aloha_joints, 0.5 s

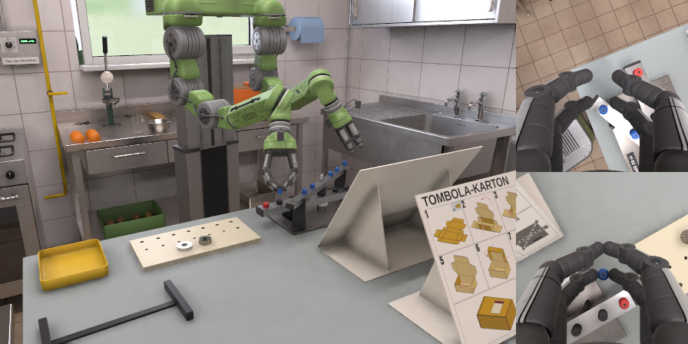R joints -5 -3 59 56 124 108 -83, 624 -241 157, 38 -33 -87, -65 -76 1, 0, tips 18 -4 146, 18 8 146, -18 15 146, -18 -13 146. L joints -16 -20 77 57 107 126 -72, 536 191 181, 29 41 -87, 82 -58 0, 21, tips 18 18 146, 18 -19 147, -18 -18 147, -18 18 147. Torso joints 847. Base. Camera 1433 -992 554, -73 61 -31, 64 77 -1
[-0.277, -0.357, 1.341, 0.990, 1.868, 2.191, -1.259, 0.16, 0.018, 0.018, 0.146, 0.018, -0.019, 0.147, -0.018, -0.018, 0.147, -0.018, 0.018, 0.147, -0.090, -0.055, 1.023, 0.971, 2.167, 1.888, -1.450, 0.00, 0.018, -0.004, 0.146, 0.018, 0.008, 0.146, -0.018, 0.015, 0.146, -0.018, -0.013, 0.146, 0.847, 0.000, 0.000, 0.000]

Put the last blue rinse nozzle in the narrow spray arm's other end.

[-0.329, -0.361, 1.287, 1.004, 1.874, 2.167, -1.173, 0.17, 0.018, 0.018, 0.146, 0.018, -0.018, 0.147, -0.018, -0.018, 0.147, -0.018, 0.018, 0.147, -0.161, 0.034, 0.968, 0.908, 2.152, 1.880, -1.373, 0.00, 0.018, -0.002, 0.145, 0.018, 0.004, 0.145, -0.018, 0.011, 0.145, -0.018, -0.009, 0.145, 0.848, 0.000, 0.000, 0.000]
